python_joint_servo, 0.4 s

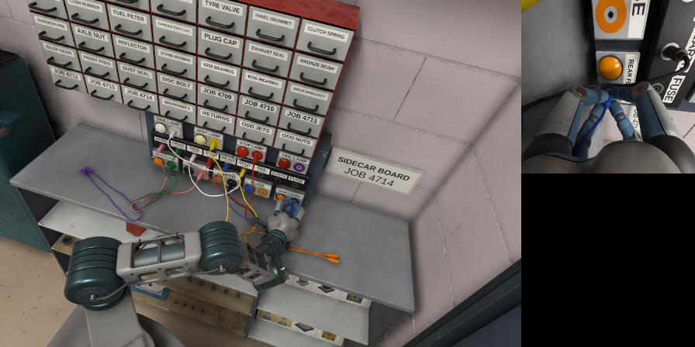R joints -47 107 74 75 -61 -24 -6, 698 -234 755, 98 -9 -16, 5 -70 71, 6, tips 0 -12 156, 21 0 157, 0 13 156, -21 0 158. Torso joints 440. Base. Camera -83 -232 1644, 70 12 -70, 30 -94 14
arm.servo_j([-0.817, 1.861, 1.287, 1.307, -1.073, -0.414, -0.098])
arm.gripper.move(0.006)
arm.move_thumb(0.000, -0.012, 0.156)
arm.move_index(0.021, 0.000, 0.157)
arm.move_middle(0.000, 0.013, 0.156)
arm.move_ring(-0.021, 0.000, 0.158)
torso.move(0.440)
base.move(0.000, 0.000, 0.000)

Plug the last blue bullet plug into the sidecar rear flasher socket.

arm.servo_j([-0.806, 1.836, 1.291, 1.295, -1.059, -0.421, -0.084])
arm.gripper.move(0.000)
arm.move_thumb(0.000, 0.015, 0.139)
arm.move_index(0.020, 0.000, 0.157)
arm.move_middle(0.000, -0.028, 0.122)
arm.move_ring(-0.020, 0.000, 0.157)
